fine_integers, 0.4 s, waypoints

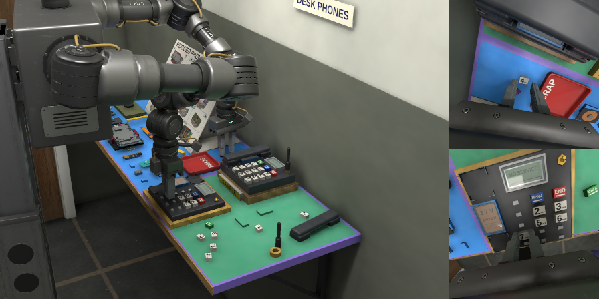R 285 -2 46, 1 0 -100, 19 -98 0, 19. L 518 204 42, 0 0 -100, -94 -34 -1, 28. Base. Camera 27 -1367 881, 26 85 -45, 96 -30 0
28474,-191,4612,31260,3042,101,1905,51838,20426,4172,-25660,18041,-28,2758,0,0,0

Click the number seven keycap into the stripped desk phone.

28465,-206,3593,31271,3050,106,5,51853,20422,4150,-25661,18043,-25,2758,-3,0,1
